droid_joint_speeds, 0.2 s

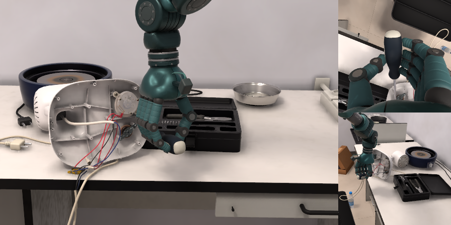R joints -44 38 98 -3 52 -68, 409 396 115, -13 -7 -99, -42 91 -1, 24, tips 0 -23 145, 35 19 146, 12 19 146, -12 18 146, -35 15 146. Camera -571 403 510, 94 -1 -33, 0 -100 2

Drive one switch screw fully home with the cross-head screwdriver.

[0.15, -0.03, 0.07, -0.34, -0.11, 0.09, 0.93, 0.000, 0.000, 0.000, 0.000, 0.000, 0.000, 0.000, 0.000, 0.000, 0.000, 0.000, 0.000, 0.000, 0.000, 0.000]
